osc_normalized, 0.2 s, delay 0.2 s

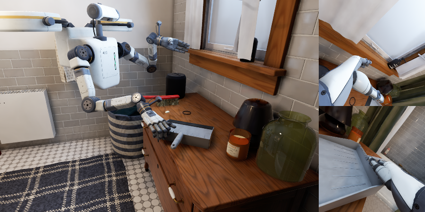R 581 -209 6, 37 -10 -92, 81 -45 38, 0, tips 64 96 80, 24 80 104, 5 85 111, -14 78 106, -32 69 92. L 448 248 382, 79 -59 -15, -57 -81 16, 96, tips 15 12 123, 21 -106 124, 4 -106 125, -13 -107 122, -28 -104 102. Camera 943 -883 470, -45 81 -37, 87 49 1

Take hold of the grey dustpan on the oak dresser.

[-0.014, -0.024, 0.078, -0.001, -0.001, 0.005, 1.00, 0.000, 0.000, 0.000, -0.007, -0.004, 0.007, 0.000, 0.000, 0.000, 0.000, 0.000, 0.000, 0.000, 0.000, 0.000, 0.000, 0.000, 0.000, 0.000, 0.000, 0.000, -1.00, 0.000, 0.000, 0.000, 0.000, 0.000, 0.000, 0.000, 0.000, 0.000, 0.000, 0.000, 0.000, 0.000, 0.000, 0.000]
